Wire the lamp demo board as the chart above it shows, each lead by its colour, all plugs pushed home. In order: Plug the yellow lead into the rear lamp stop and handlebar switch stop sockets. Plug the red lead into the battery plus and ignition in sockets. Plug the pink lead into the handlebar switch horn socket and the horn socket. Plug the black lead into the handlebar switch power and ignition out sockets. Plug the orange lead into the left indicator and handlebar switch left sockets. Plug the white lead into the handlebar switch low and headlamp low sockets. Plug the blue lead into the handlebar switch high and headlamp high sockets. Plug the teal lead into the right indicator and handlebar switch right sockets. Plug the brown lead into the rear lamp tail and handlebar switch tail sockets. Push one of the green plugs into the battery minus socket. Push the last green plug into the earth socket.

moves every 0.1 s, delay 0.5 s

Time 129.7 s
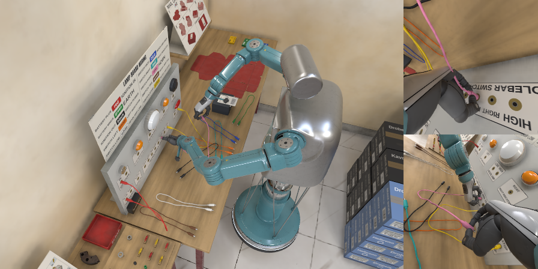C550 R499797527499600500413500451000t518536606i519556607m506545563e570727587 L447808501407505536471429436001t517466606i519444608m507455562e511753412

Lt501498499i501502499m500500501
L501500500t500501500i501500500m500500501
Li500499500
Lt500502500i500498500
Lt500503500i500498500
Lt500506500i499493499m500501502
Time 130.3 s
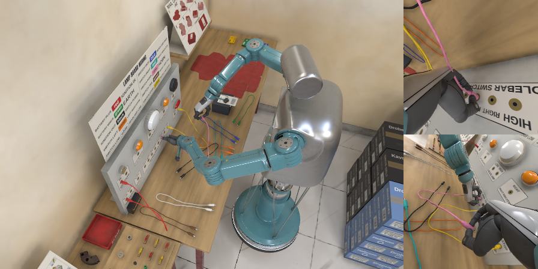C550 R499797527499600500413500451000t518536606i519556607m506545563e570727587 L447808501407505537471429436002t517466606i519444608m507455561e512753412

Lt500507501i499491499m500501505
Lt500503500i499493499m500501506
Li499497500m500500506
Lm500500506
Lm500500505
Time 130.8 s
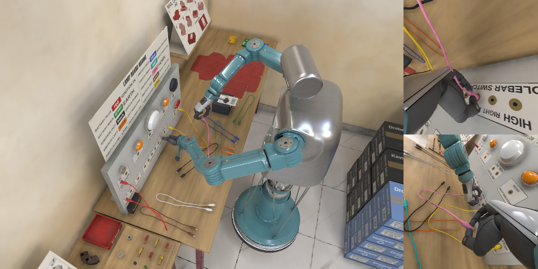C550 R499797527499600500413500451000t518536606i519556607m506545563e570727587 L448808501407505537471429436006t517469606i519441608m507455562e512753412

L502499500
L514495500m500500502
L528489499
L541481497
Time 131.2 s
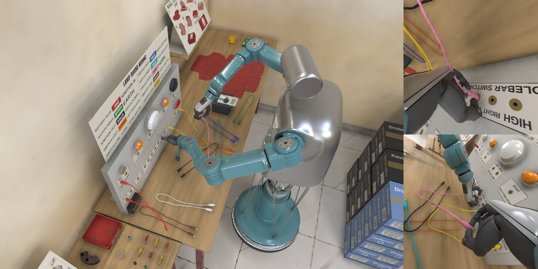C550 R499797527499600500413500451000t518536606i519556607m506545563e570727587 L448808501407505537471429436014t517473606i518433607m507456569e512753412

L550474495501502500500
L552467493501505500500
R501499502 L551463494500508501500e498478477
R508495512500497500500 L551467508500511501500e496481492
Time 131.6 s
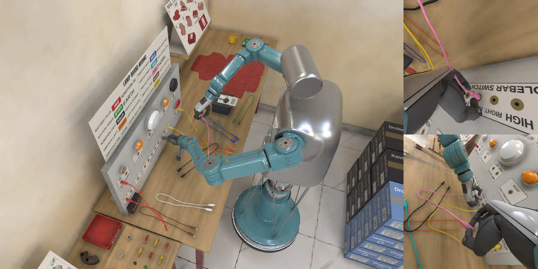C550 R499797527499600500413500451000t518536606i519556607m506545563e570727587 L452807501407505537471429436013t518473606i517433608m507456574e511752409

R516490523500493499500 L551475524501512501500e495490510
R522486534500491499500 L550481537501512502500
R525484538500490500500 L548486543501512501500
R523485533500490500500 L546488545501512501500
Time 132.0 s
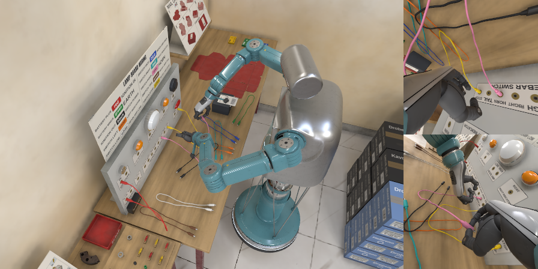C550 R499797527499600500413500451000t518536606i519556607m506545563e571727587 L473795499409505541468429437013t518473606i517433608m507456574e511746398

R517489524500491499500 L545489545501512501500
R508494513 L542490542501512501500
R503499505500498499500 L537490537501512501500
L529492529501509500500
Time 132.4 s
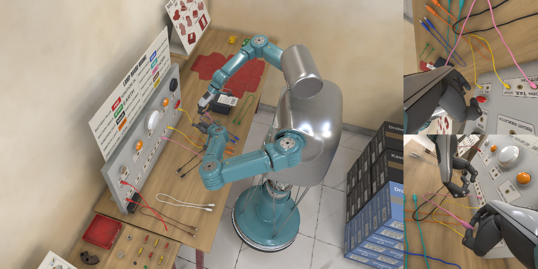C550 R506792538500600500418500443000t518536606i519556607m506545563e583724596 L495784511418503557458429443013t518473606i517433608m507456574e509743407

L521495520501506500500e502496521
L511497510
L503499503
hold
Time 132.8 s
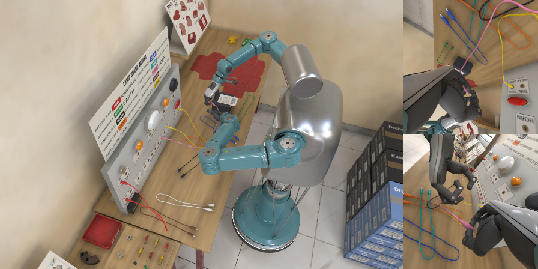C550 R512788547500600500424500435000t518536606i519556607m506545563e590723599 L514779530429501570450429450013t518473606i517433608m507456574e509743424

hold
L496509506501500501500
L491517512502499502500
L488519515502498502500
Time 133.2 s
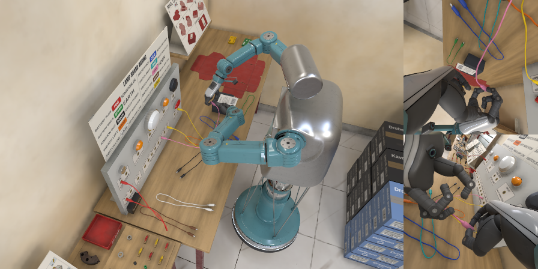C550 R512789547500600500425500434000t518536606i519556607m506545563e589724599 L522777537434500575447430453013t518473606i517433608m507456574e509742430

L487516515502498502500
L489510513
L491505510
L494502506
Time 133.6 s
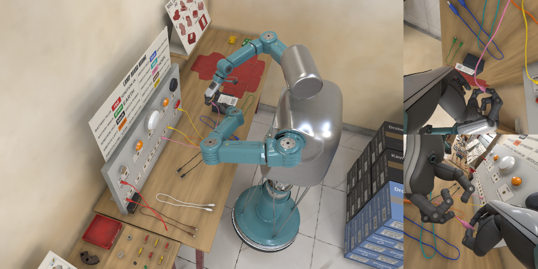C550 R512788547500600500425500434000t518536606i519556607m506545563e589724599 L520781540434498575448430452013t518473606i517433608m507456574e511746431

hold
hold
hold
Lt500495500i501505500
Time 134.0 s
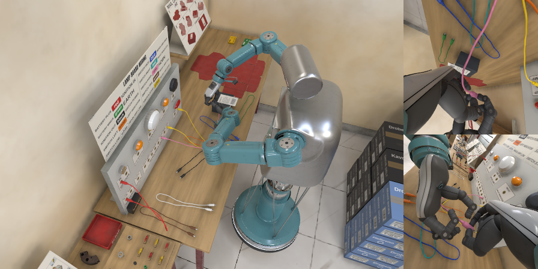C550 R512788547500600500425500434000t518536606i519556607m506545563e589724599 L515786546432495573450430450013t518473606i517433608m507456574e513750435

hold
Li500505500
Lt500498500i500505500
Li500505500
Lt500498500i501505500
Lt500497500i501505500
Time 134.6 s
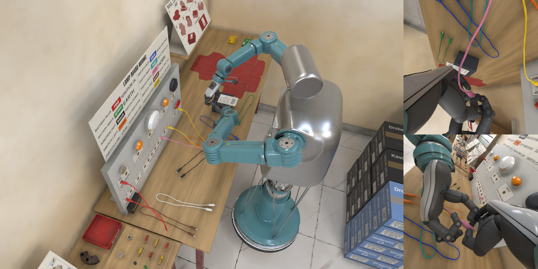C550 R512788547500600500425500434000t518536606i519556607m506545563e589724599 L514786546432495574450430450010t518471606i518436608m507456574e513750435

Lt500498500i500501500
Lt501494497i501506496m500500499
Lt502487492i503513491m500500497
Lt502482489i504517488
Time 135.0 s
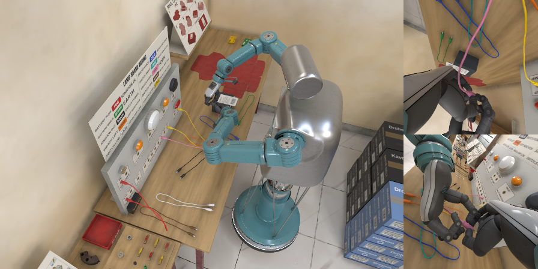C550 R512788547500600500425500434000t518536606i519556607m506545563e589724599 L514786546432495574450430450004t518468607i518442608m507456574e513750435

Lm500500497
Lt502482489i504519488m500500497
Lm500500497
Li504519487m500500497
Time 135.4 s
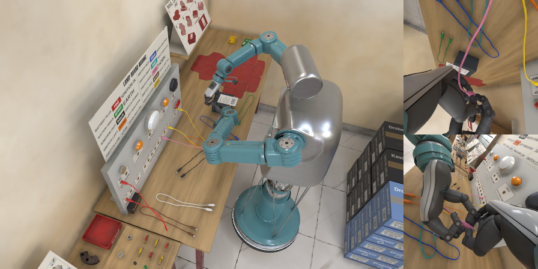C550 R512788547500600500425500434000t519536606i519556607m506545563e589724599 L514786546432495574450430450001t518466606i518443608m507456573e513750435

Lm500500497
R500500500
Rt501506497i501493495 Lm500500497
Rt500500499i500499500
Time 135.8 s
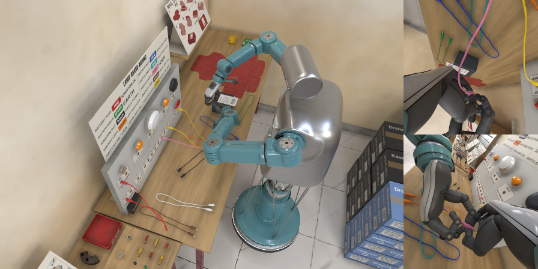C550 R512788547500600500425500434000t518536606i519556607m506545563e589724599 L514786546432495574450430450000t518465606i519443608m507456569e513750435

Rt500499500i500501500
Rt500499500i500501500 Lm500499498
Rt500498500i500502499
Rt500497501i500502499
Rt500493500i499508500m500499504
Rm500500506
Rt500497500i499505501m500500507
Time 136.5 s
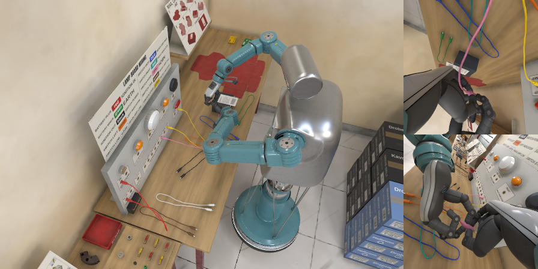C550 R512788547500600500425500434002t518535606i519558608m506545563e589724599 L514786546432495574450430450000t518465606i519443608m507456564e513750435

Rt499499500m500500506
R500499500m500499505
hold
R500493500m500500502
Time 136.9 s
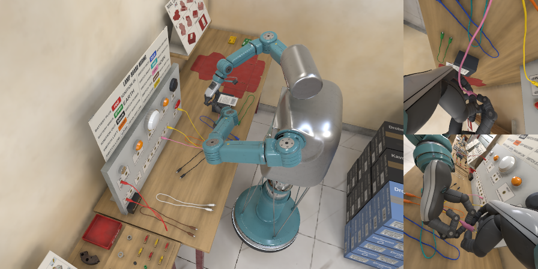C550 R512788547500600500425500434011t518528606i518565607m506544566e589724599 L514786546432495573450430450001t518465606i519443608m507455563e513750435

R500482500
R500471506500504500500e507484502
R502464517500512500500
R504468531500521500500 L495496497500498500500
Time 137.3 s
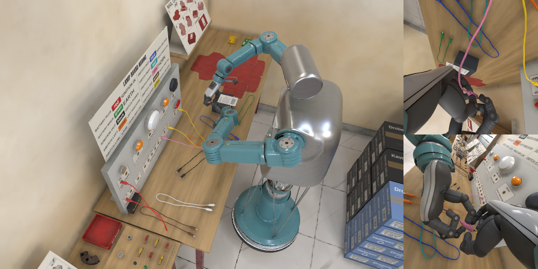C550 R512788547500600500425500434013t517527606i518566608m506543573e589723599 L514786546432495574450430450001t518465606i519443608m507455563e513750435

R505481545499530500500 L484489493499493499500
R504491548499533500500 L471481488498488498500
R504495542500530500500 L461476483498484498500
R503497529501521500500 L452475485498482497500
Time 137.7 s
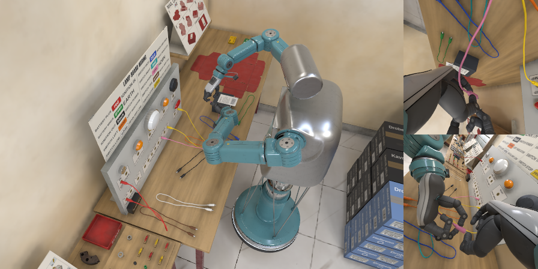C550 R513777550500600500420500441013t517527606i518566608m506544574e593718600 L514786546432495573450430450001t518465606i519443608m507455563e513749435

R501499513501510500500 L445479493498481497500
L444486504498481497500
R500501500500500500500 L447494512499483497500
R500500500 L456498514499488498500
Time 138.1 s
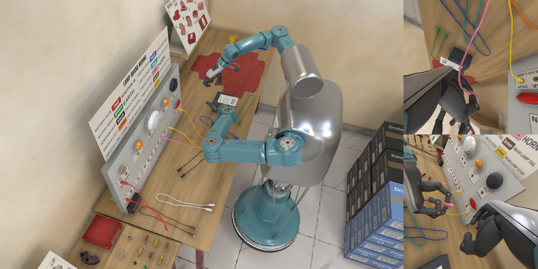C550 R515771569500600499402500481013t517527606i518566608m506544574e604717603 L503779541421498562457429444001t518465606i519443608m507455563e510744433

L467499512500494499500
L480500507
L492500503500500500500
hold
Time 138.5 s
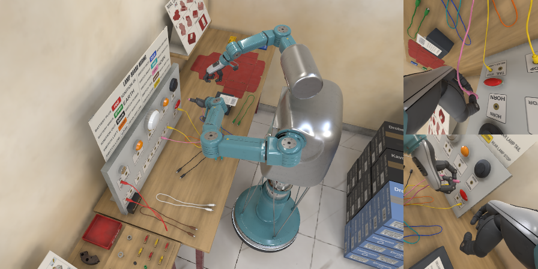C550 R515771572500600500400500490013t517527606i518566608m506544574e606717604 L478773540408504539470430436001t518465606i519443608m507455563e511738438

hold
hold
hold
hold
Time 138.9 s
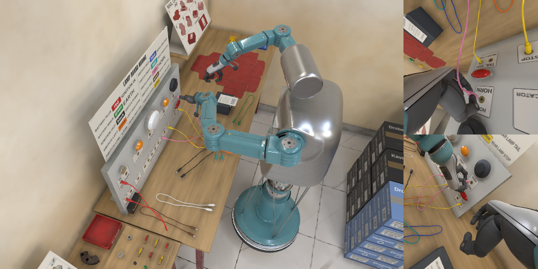C550 R515771572500600500400500490013t517527606i518566608m506544574e606717604 L469773543406505533473430434001t518465606i519443608m507455563e512737443

L496502502500501500500
L493502503500503500500
L493502503
L493501502500501500500
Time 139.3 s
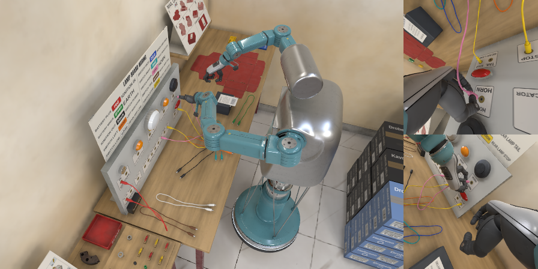C550 R515771572500600500401500490013t517527606i518566608m506544574e606717604 L469772543406505533473430434001t518465606i519443608m507455563e512737444

L495501502500501500500
L495500501
L495500501
L496500501
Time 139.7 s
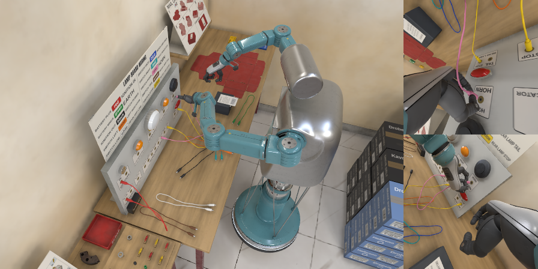C550 R515771572500600500401500490013t517527606i518566608m506544574e606717604 L466773544407504536472430435001t518465606i519443608m507455563e513737444

L495500501
L493500501
L492500501
L491500501
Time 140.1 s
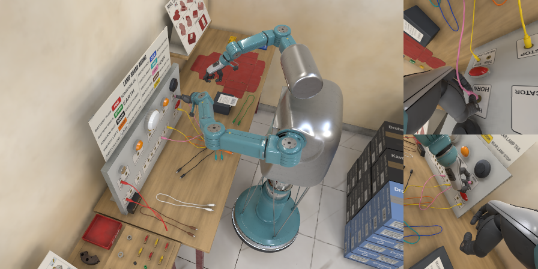C550 R515771572500600500401500490013t517527606i518566608m506544574e606717604 L465773545407504537471430435001t518465606i519443608m507455563e513737445

L490500501
L489501501
L488501501t503482491i504519486
L488501502
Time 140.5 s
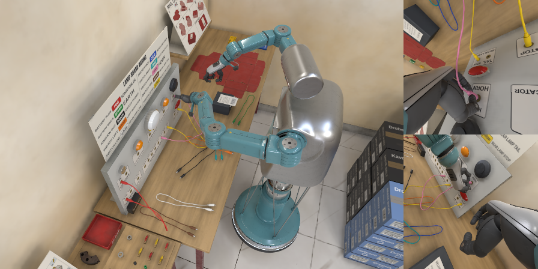C550 R515771572500600500401499490013t517527606i518566608m506544574e606717603 L464773545407505537471430435001t518465606i519443608m507455563e513736445

Lt503481490i504519488
hold
hold
hold
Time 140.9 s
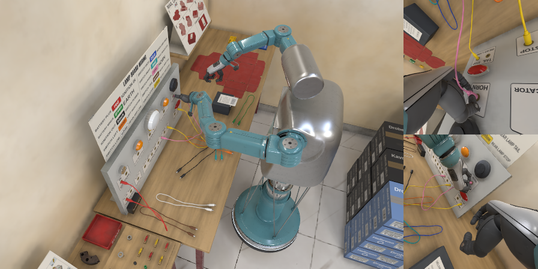C550 R515771572499600500401499490013t517527606i518566608m506544574e606717603 L462773546407505537471430435001t517465605i519443608m507455563e514736446

L494501500
L498501500
L499501500
L500501500
hold
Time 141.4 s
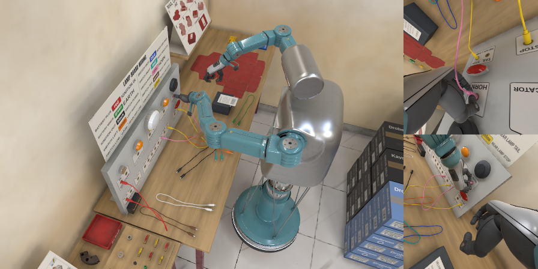C550 R515771572499600500401499490013t517527606i518566608m506544574e606717603 L462773546407505537471430435001t517465606i519444608m507455563e514736447

hold
Lt502485491i503514490
L500500501t501495497i501505497
Lt500501500i500499500
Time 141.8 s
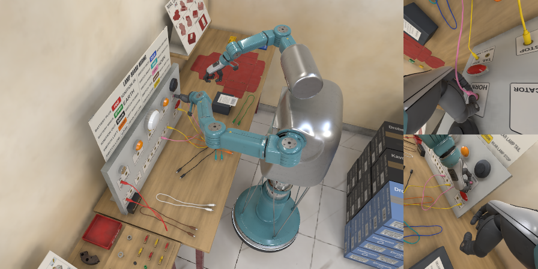C550 R515771572500600500401500490013t517527606i518566608m506544574e606717604 L462773546407504537471430435001t517466606i519444609m507455563e513736446

Lt500502500
Lt500503500i500498500
L500500500t500503501i500498500
Lt500506502i499493500m500501502
Lt500507501i499491500m500501505
Lt500503499i499493499m500502507
Lt500499498m500501507
Lt500498499i500500499m499500506
hold
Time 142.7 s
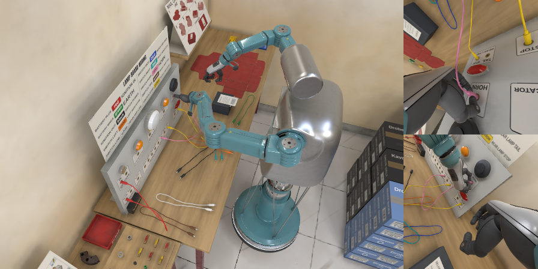C550 R515771572500600500401500490013t517527606i518566608m506544574e606717604 L463773546407505537471430435006t517469607i519441608m507455563e513736446

L503499500m500500503
R499502498502497499500 L514495500e497495498
R498504495505494497500e490495498 L526490500m500500501
R498504493509488496500e485492496 L538484498
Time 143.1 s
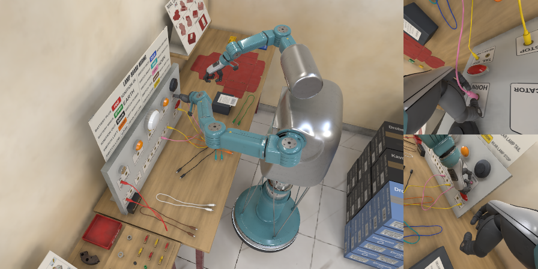C550 R515771572500600500401500490013t517527606i518566608m506544574e606717604 L463773546407505537471430435013t517473606i517433608m507457571e513736446

R498504493513482495500e483492495 L545479495500499499500e498494497
R498506492517477495500e480494493 L543477486500495497500e496491495
R496507491519473496500e479494492 L533480475501490495500e495490493
R496507490520471497500e480494492 L513491463503482491500e494495486
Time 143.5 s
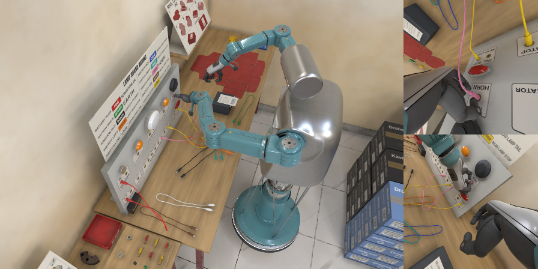C550 R515772572501600502401501487013t517527606i518566608m506544574e604716603 L467772546407504537471430435012t517472606i518434607m506457574e513735445

R496507488521470499500e483496493 L497504454505475486500
R496508488521470502500e487496494 L487512450506470483500
R497509488520469503500 L483516450507467481500
R497508489519468505500 L482518451508466480500
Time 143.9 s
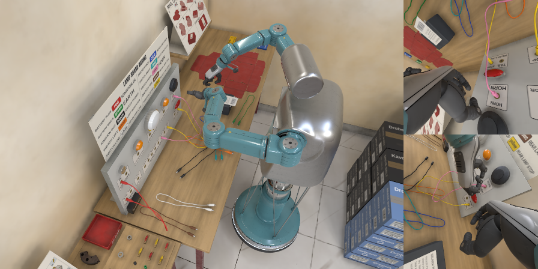C550 R514774569504597524409513461013t517527606i518566608m506544574e596713600 L485763542406507532472431434012t517472606i518434607m506457574e511731442

R498508489518468507500 L482518451510467480500
R499508490518467508500 L482517451511468480500
R499507490517466509500 L482517451512469481500
R499507492515465511500e511504505 L482519451514470481500
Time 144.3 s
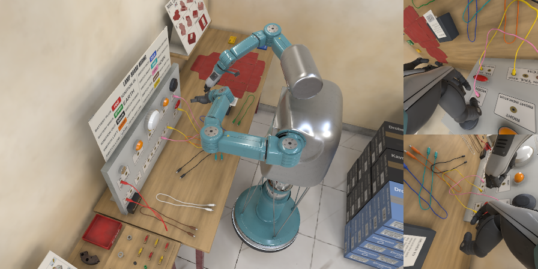C550 R511777565486585551434530432013t517527606i518566608m506544574e589711598 L483766521404526498486441421012t517472606i518434607m506457574e509734434

R499506493514465512500e514503506 L482520452515471482500
R499504494512468512500 L483525454516472483500
R499504495509472510500 L484531457517473483500
R499504496506480508500 L486537463519474484500
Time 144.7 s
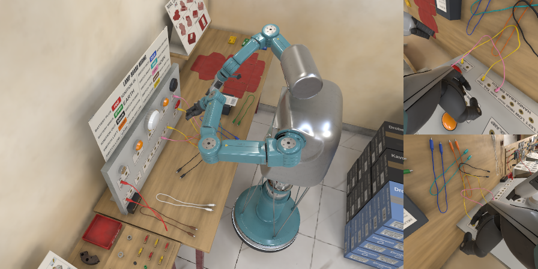C550 R509779561451566557468547418013t517527606i518566608m506544574e590714598 L476774498426556462511454412012t517472606i518434607m506457574e508741423

R499503497504488505500 L488542468520475486500e514521465
R500502498502494502500 L491547473520477487500
L492548477520479489500
L494543482518483492500
